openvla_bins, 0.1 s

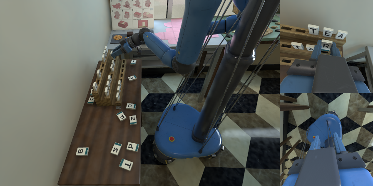R 294 -238 1135, -2 66 75, 81 -44 40, 44. L -160 -246 939, -84 36 40, 2 -74 68, 31. Base. Camera 1489, -5 -68 -73

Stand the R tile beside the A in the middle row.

128 128 128 128 128 128 118 128 128 128 128 129 128 43 128 128 128
